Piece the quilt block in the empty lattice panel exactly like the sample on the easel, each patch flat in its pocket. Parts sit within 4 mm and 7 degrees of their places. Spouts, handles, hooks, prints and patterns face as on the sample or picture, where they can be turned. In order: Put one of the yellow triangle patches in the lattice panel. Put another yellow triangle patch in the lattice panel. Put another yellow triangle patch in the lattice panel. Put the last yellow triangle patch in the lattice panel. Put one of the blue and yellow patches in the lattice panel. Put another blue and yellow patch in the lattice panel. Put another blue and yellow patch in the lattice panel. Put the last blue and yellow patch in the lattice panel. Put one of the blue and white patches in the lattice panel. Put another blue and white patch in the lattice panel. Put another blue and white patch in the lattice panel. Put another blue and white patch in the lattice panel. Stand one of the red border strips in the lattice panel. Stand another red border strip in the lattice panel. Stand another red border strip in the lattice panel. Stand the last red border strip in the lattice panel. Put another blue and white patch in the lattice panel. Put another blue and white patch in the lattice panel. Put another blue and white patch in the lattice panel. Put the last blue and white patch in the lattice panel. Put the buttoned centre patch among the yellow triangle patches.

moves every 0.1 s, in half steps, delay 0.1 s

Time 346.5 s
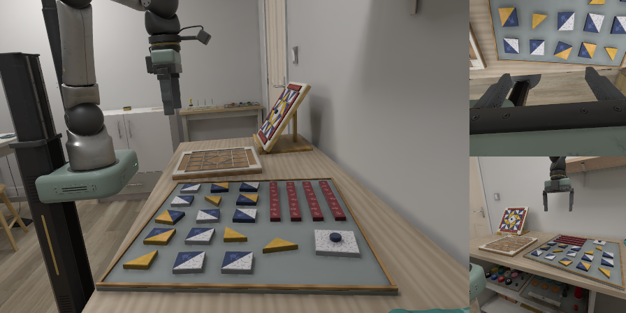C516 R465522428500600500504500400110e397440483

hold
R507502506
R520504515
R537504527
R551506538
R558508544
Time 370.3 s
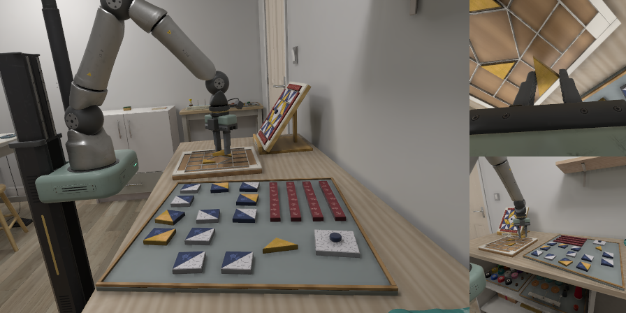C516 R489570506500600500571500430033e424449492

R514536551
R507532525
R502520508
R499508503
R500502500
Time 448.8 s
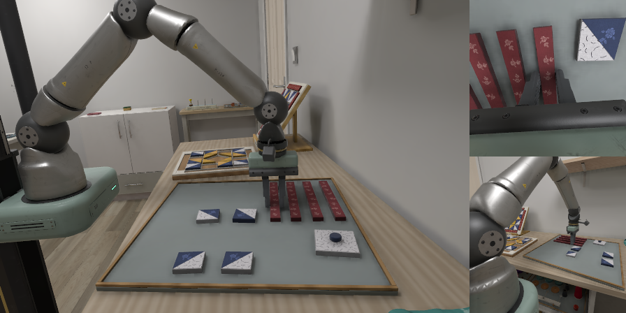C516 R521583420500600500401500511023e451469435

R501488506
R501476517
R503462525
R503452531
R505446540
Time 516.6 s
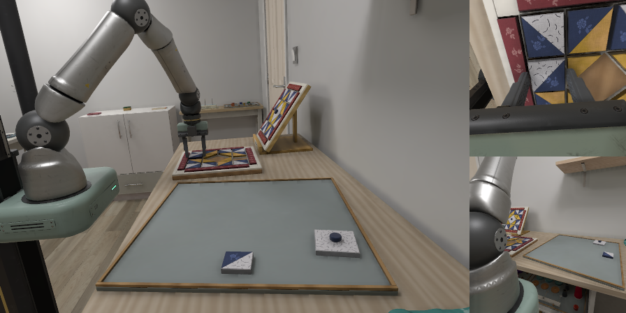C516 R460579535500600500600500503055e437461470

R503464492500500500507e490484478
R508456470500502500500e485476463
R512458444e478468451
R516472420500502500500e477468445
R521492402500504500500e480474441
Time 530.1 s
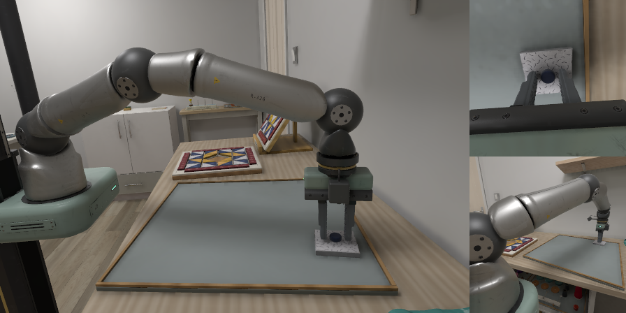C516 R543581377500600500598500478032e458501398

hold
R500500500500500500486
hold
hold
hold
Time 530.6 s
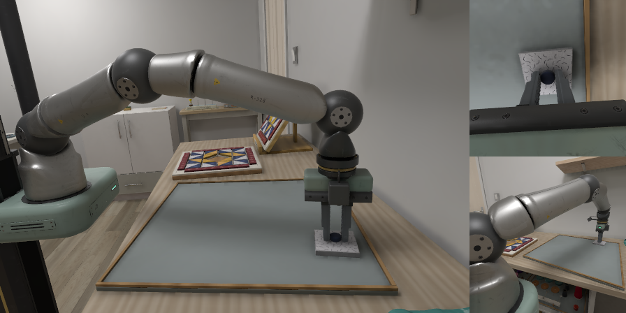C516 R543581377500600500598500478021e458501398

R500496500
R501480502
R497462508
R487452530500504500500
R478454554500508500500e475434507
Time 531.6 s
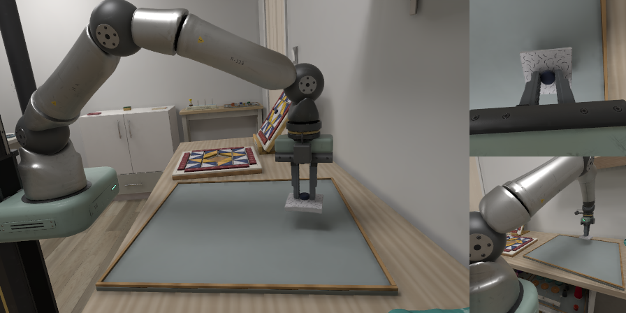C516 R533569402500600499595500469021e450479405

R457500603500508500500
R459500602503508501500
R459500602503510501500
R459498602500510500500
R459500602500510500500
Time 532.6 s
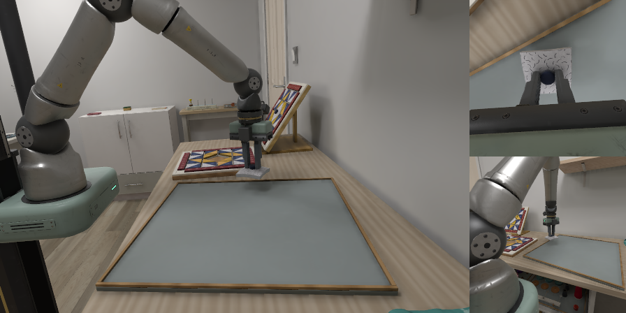C516 R510569460500600500588500452021e441460430

R459500602500510500500
R459498602500508500500
R459500602501508502500
R458500601501510502500
R458500601502510499500
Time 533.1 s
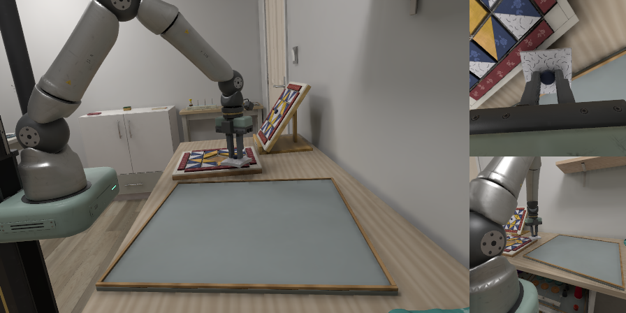C516 R498569488500600499583500444021e439457444

R457500603502510499500
R459500602500510500500
R459500602500508500500
R459500598500508500500
R468504583500510500500
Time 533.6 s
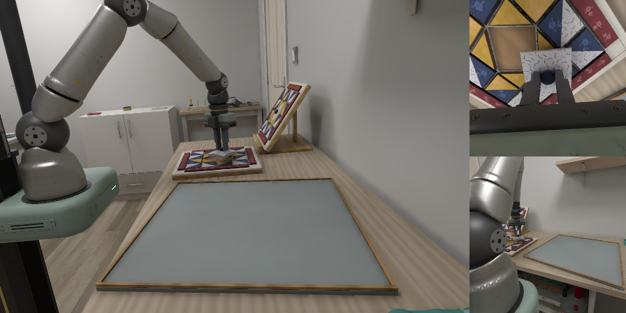C516 R486569516500600500577500437021e437458460

R475512562500510500500
R485518535
R494522516502504499500
R500516504
hold
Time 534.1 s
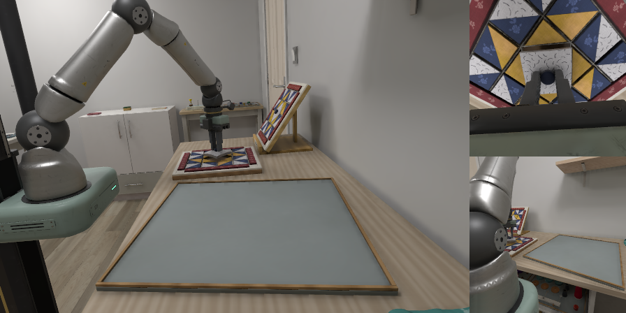C516 R481573528500600500573500431021e438461469

hold
R500506500500498500500
R500514500500496500500
R500520500
R500524500
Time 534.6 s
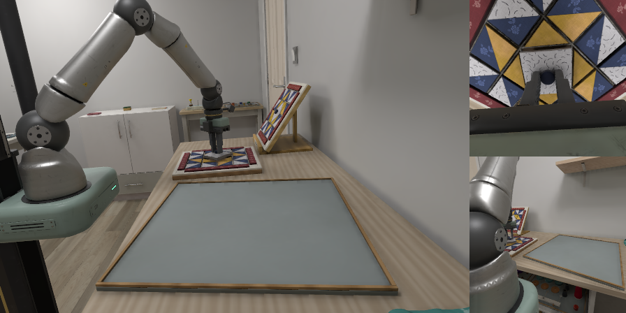C516 R481576528500600500574500433021e438462470

R500518500
R500510500500500500510
R500504500500500500504
R500500500
R500482500500502500500
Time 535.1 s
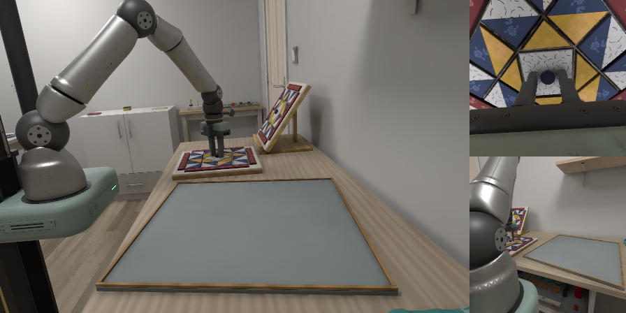C516 R481579528500600500574500433031e440464471

R497462499500506500540e489484485
R487446500500518500540
R478440499500530500540
R469436499500534500540
R464436499501536502539
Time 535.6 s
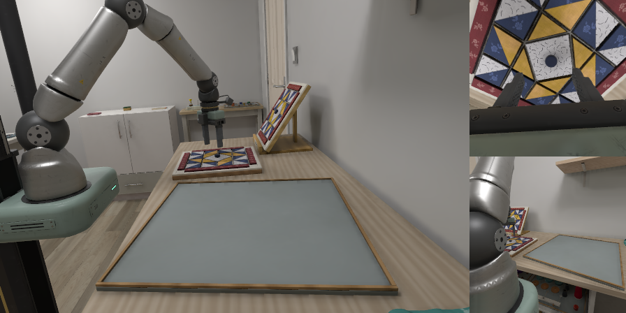C516 R478567528500600500562500421072e434458468

R462434500499536503500
R462434500498534501500
R462434500500534500500
R462434500500536500500
R463436497500536500500
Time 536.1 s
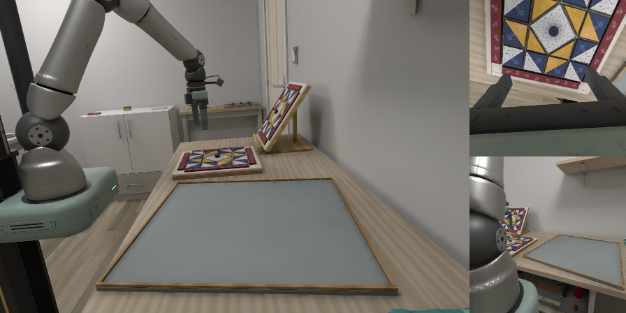C516 R467548528500600500532500405110e420448465

R464438499500534500500
R471448498500530500500
R478464501499524503500
R488482499499514503500
hold
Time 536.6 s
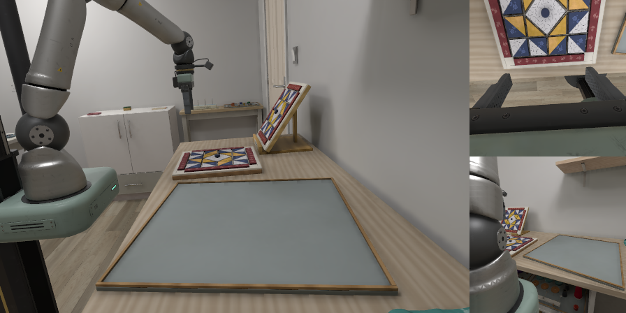C516 R459534528500600500504500400110e408442461

R500500500
hold
hold
hold
hold
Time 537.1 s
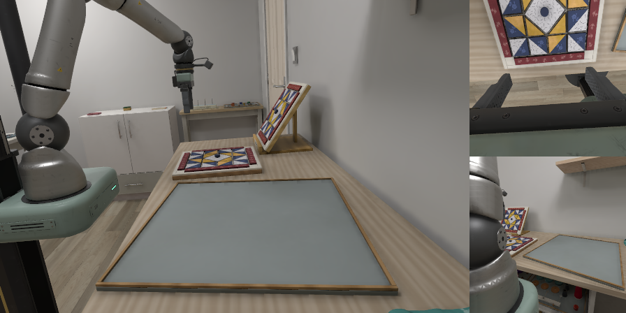C516 R459534528499600500503500400110e408442461

hold
hold
hold
hold
hold
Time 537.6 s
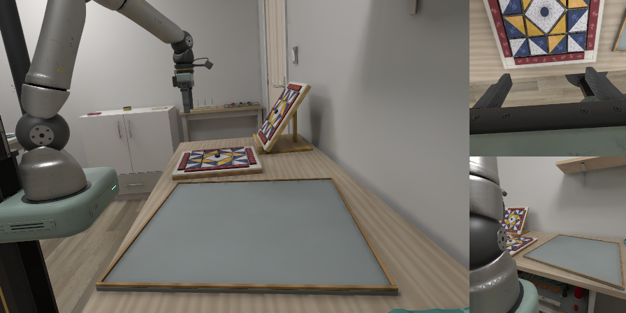C516 R459534528499600500503500400110e408442461

done
